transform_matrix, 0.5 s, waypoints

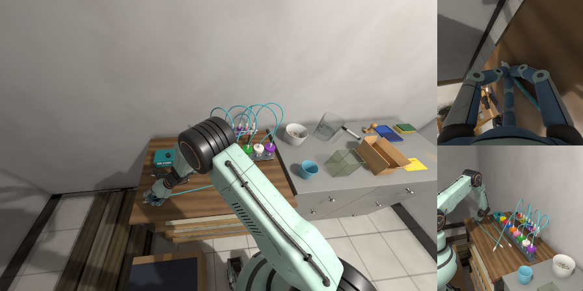R 351 501 822, -15 72 -68, 13 -66 -74, 5, tips 0 -12 145, 9 2 144, -9 2 144. Base. Head -6 50. Camera 47 202 1552, 64 -7 -77, -11 -99 0
matrix: 0.980 0.132 -0.149 0.351 0.199 -0.663 0.722 0.501 -0.004 -0.737 -0.676 0.822; gripper: 0.005; thumb: 0.000 -0.012 0.145; index: 0.009 0.002 0.144; middle: -0.009 0.002 0.144
base: 0.000 0.000 0.000
head: -0.105 0.872

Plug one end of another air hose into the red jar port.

matrix: 0.980 0.132 -0.148 0.344 0.198 -0.663 0.722 0.543 -0.003 -0.737 -0.676 0.817; gripper: 0.000; thumb: 0.000 -0.010 0.145; index: -0.004 -0.001 0.136; middle: 0.004 -0.001 0.136
